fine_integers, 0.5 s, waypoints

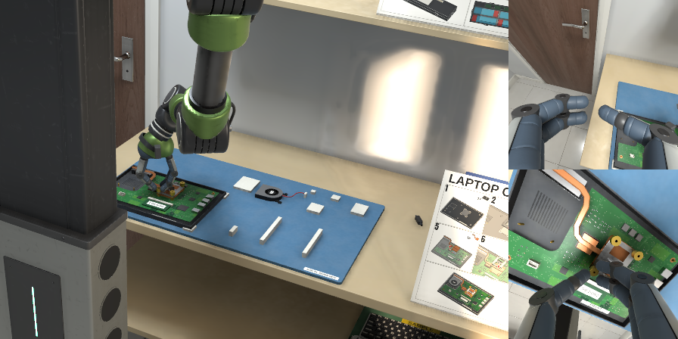R 441 111 901, 4 -5 -100, 62 -78 6, 7, tips 0 -13 144, 12 13 146, -12 10 145. L 461 371 1152, 71 15 -68, 18 -98 -2, 12, tips 0 15 129, 12 -14 130, -12 -14 131. Base. Camera -997 -737 1854, 82 33 -47, 41 -91 7
44095,11136,90051,29100,10152,371,726,0,-1287,14448,1151,1258,14611,-1152,1041,14526,46122,37108,115157,-27911,-2413,-12038,1249,0,1522,12928,1152,-1439,13012,-1151,-1434,13050,0,0,0

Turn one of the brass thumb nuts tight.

43961,11004,90202,17491,25774,702,710,0,-1270,14451,1152,1323,14610,-1152,1025,14529,46116,37123,115151,-27911,-2409,-12036,1252,0,1453,12909,1152,-1449,13005,-1151,-1374,13036,-5,-6,1
